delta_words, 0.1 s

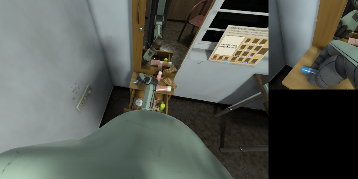R 25 845 579, -42 91 4, 7 -1 100, 2, tips 20 47 148, 20 84 150, 8 53 78, -13 50 69. Base. Camera 1005, 0 86 51, 100 0 0

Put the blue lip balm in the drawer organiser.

R open 2t500498500i500502500m500500500r500500500 B500500500
